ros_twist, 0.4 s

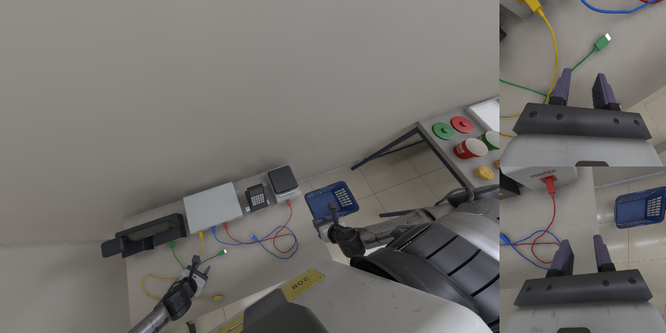R 96 -315 161, 42 -7 -91, -16 -99 0, 36. L 174 225 94, 25 -36 -90, -82 -57 0, 38. Camera 209 -26 926, 32 -17 -93, -47 -88 0

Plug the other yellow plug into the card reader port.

right_twist: {linear: {x: 0.000, y: 0.000, z: 0.000}, angular: {x: 0.00, y: 0.00, z: 0.00}}
right_gripper: {position: 0.036}
left_twist: {linear: {x: -0.092, y: 0.029, z: -0.018}, angular: {x: -0.01, y: 0.00, z: -0.72}}
left_gripper: {position: 0.038}
